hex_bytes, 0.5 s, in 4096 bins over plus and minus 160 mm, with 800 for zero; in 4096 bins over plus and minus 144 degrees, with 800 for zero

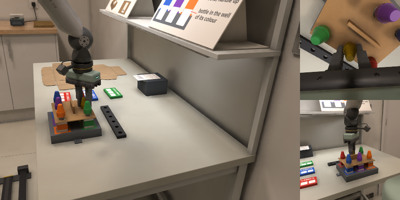R -210 379 836, 0 100 1, -91 0 41, 25. Base. Camera 465, 2 39 92, 100 -5 0

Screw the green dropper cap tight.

8068027CB8008007AAA9F800800800
